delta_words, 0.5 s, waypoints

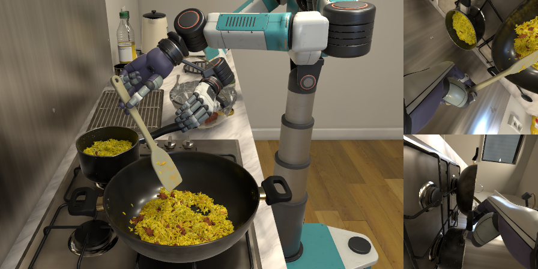R -53 479 935, -77 52 -38, 31 -21 -93, 21, tips 15 31 122, 20 66 122, 4 66 122, -12 63 120, -28 66 108. L -150 325 726, -35 26 -90, 69 -57 -44, 3, tips 14 -39 121, 23 -58 122, 6 -56 122, -8 -29 64, -17 -31 56. Camera 1514, 0 48 88, 100 0 0

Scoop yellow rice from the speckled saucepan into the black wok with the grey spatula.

R right 0 tipaway 0 close 14t501524491i499486496m501491497r500500500l500501500 L left 9 up 13 away 23 tipnear 2 cw 4 tipright 2 close 3t501479490i498512496m499510495r500500499l500500501
